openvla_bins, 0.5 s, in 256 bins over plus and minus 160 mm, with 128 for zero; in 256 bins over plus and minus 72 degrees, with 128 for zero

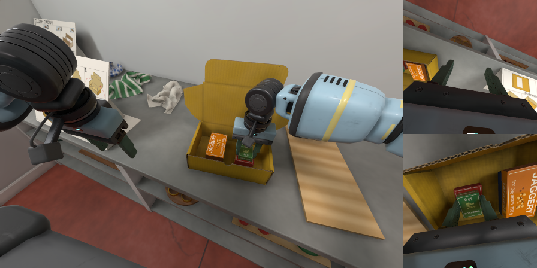R 148 60 507, 0 71 71, -97 -18 17, 43. L -199 34 360, 4 58 82, -96 -19 19, 70. Base. Camera 1221, 0 -71 -71

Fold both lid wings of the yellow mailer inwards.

128 128 129 128 128 128 139 128 128 128 128 128 128 163 128 128 128
